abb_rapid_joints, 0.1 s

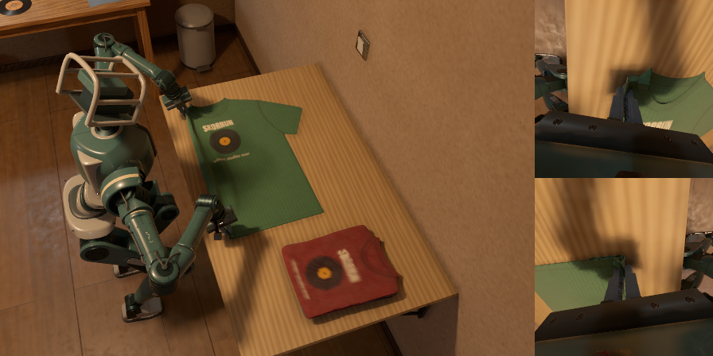R joints 119 87 -127 141 -109 74 -34, 337 -307 803, 29 0 -96, -96 -1 -29, 7. L joints 119 86 -126 141 -109 75 -33, 338 309 805, 28 0 -96, 96 0 28, 4. Torso joints 257. Base. Camera 95 -1263 2387, 23 57 -79, 94 -33 3
T_ROB_R: MoveAbsJ [119.1,86.5,-127.1,140.8,-108.9,73.9,-33.8], vmax, fine, tool0;
T_ROB_R: g_MoveTo 6.8;
T_ROB_L: MoveAbsJ [118.9,86.3,-126.4,140.6,-108.6,74.6,-33.1], vmax, fine, tool0;
T_ROB_L: g_MoveTo 4.1;
Set_torso [256.6];
Set_base [0.0,0.0,0.0];

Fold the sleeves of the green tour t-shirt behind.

T_ROB_R: MoveAbsJ [119.2,86.8,-126.9,141.0,-108.7,74.4,-33.9], vmax, fine, tool0;
T_ROB_R: g_MoveTo 18.4;
T_ROB_L: MoveAbsJ [119.1,87.0,-126.2,140.9,-108.6,74.7,-33.4], vmax, fine, tool0;
T_ROB_L: g_MoveTo 17.9;
Set_base [-0.2,0.1,0.0];
